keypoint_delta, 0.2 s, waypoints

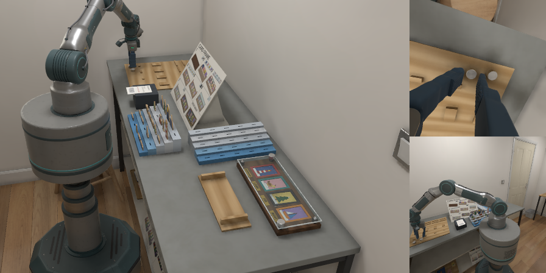R -375 920 2276, -4 99 14, -23 -14 96, 29. Base. Camera 974, 2 52 85, 100 -3 0

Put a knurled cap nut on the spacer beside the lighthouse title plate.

R500515500 B500501500
